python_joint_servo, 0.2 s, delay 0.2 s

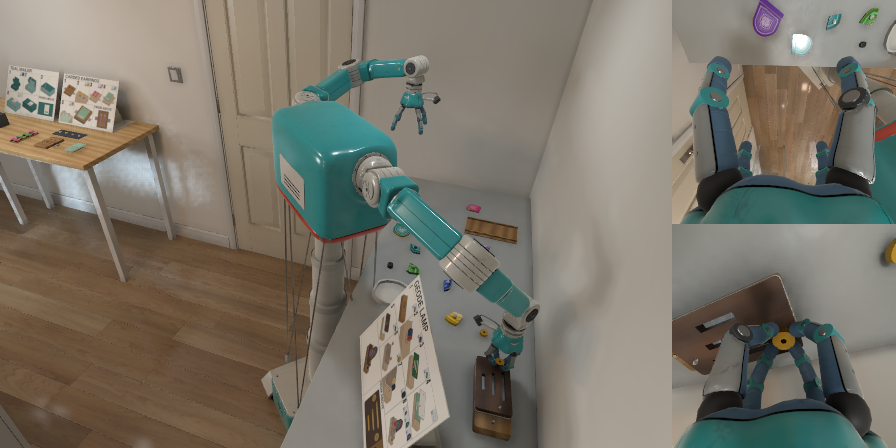R joints -6 89 -39 94 -94 46 -158, 236 -610 65, 0 0 -100, 95 -32 0, 20, tips 0 -17 123, 17 0 123, 0 17 124, -17 0 124. L joints 88 53 -58 104 -78 104 -18, 423 176 439, 0 0 -100, 0 -100 0, 126, tips 0 73 123, 73 0 123, 0 -73 123, -73 0 123. Torso joints 646. Base. Camera -541 -1082 1058, 38 73 -57, 89 -45 2
right.servo_j([-0.099, 1.562, -0.682, 1.634, -1.642, 0.798, -2.751])
right.gripper.move(0.020)
right.move_thumb(0.000, -0.017, 0.123)
right.move_index(0.017, 0.000, 0.123)
right.move_middle(0.000, 0.017, 0.124)
right.move_ring(-0.017, 0.000, 0.124)
left.servo_j([1.530, 0.924, -1.004, 1.815, -1.355, 1.820, -0.321])
left.gripper.move(0.126)
left.move_thumb(0.000, 0.073, 0.123)
left.move_index(0.073, 0.000, 0.123)
left.move_middle(0.000, -0.073, 0.123)
left.move_ring(-0.073, 0.000, 0.123)
torso.move(0.646)
base.move(0.000, 0.000, 0.000)

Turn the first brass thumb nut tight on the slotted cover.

right.servo_j([-0.102, 1.563, -0.682, 1.637, -1.642, 0.795, -2.748])
right.gripper.move(0.003)
right.move_thumb(0.000, -0.005, 0.117)
right.move_index(0.000, 0.000, 0.114)
right.move_middle(0.000, -0.003, 0.114)
right.move_ring(0.002, 0.000, 0.113)
left.servo_j([1.529, 0.925, -1.003, 1.815, -1.354, 1.820, -0.321])
